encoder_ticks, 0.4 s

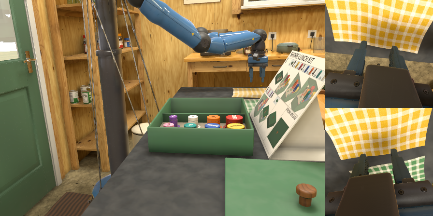R joints -18 47 52 0 -99 -58, 659 -28 89, 0 1 -100, 97 -25 0, 46. L joints -7 52 42 0 -94 -97, 701 139 88, -1 0 -100, -97 24 1, 46. Torso joints 659. Base. Camera 211 -1473 357, -4 96 -27, 100 3 -5
1846,2577,2644,2052,924,1389,46,1969,2638,2526,2050,977,944,46,659,0,0,2048

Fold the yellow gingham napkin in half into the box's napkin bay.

1846,2578,2655,2052,914,1389,46,1969,2639,2535,2050,966,943,46,614,0,0,2048
